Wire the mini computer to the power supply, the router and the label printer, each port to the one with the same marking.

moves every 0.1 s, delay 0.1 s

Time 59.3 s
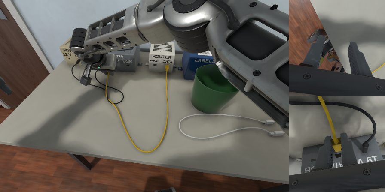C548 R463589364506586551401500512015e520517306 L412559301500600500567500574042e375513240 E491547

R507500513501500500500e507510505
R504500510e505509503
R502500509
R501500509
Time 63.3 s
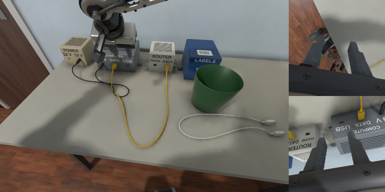C548 R483559353506585553401499512038e548495307 L412550301500600500567500574042e376510240 E491547

R523472481e524479487
R516481486e515485489
R509488492e509492494
R504495497e504498498
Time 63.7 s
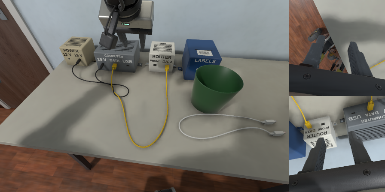C548 R493547345506585553401499512041e559486301 L412550301500600500567500574042e376510241 E491547

hold
hold
hold
B499500497
R500500500 B499500487
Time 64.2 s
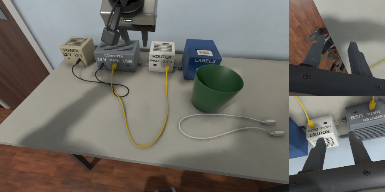C548 R494546344506585552401500512041e560486301 L412550301500600500567500574042e376510241 E491547

B500500474
R501500500 L501500501 B500500461
B500500450
R501500500 B500500440
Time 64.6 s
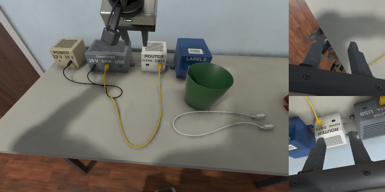C548 R494546344506585552401500512041e560486301 L413550301500600500567500574042e376510241 E491547

R501500500 L501500500 B500500432
R501500500500501500500 B500500428
B500500426
L500500500 B500500427
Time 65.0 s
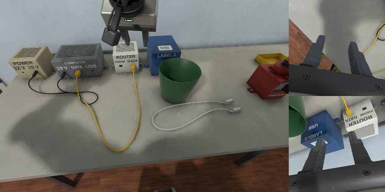C548 R494546344506585552401500512041e560486301 L413550301500600500567500574042e376509241 E491547

B500500431
B500500437
B500500445
B500500455
